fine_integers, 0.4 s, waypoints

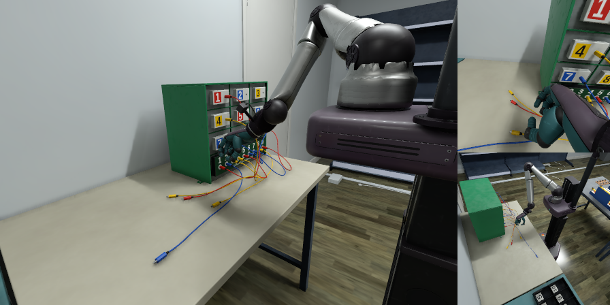R 464 40 161, 18 48 -86, 95 -30 3, 11, tips 17 28 107, 17 66 108, 7 43 74, -10 41 66, -21 39 59. Base. Camera -9 576 418, 61 -73 -31, -77 -63 -3
46406,3972,16072,-22291,-16540,-6478,1134,1722,2820,10663,1736,6585,10783,661,4324,7369,-986,4060,6562,-2110,3870,5944,0,0,0

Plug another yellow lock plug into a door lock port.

46096,6332,4385,-19774,-18891,-5892,1168,1695,2815,10671,1720,6609,10826,659,4329,7384,-991,4065,6562,-2082,3860,5940,11,4,3
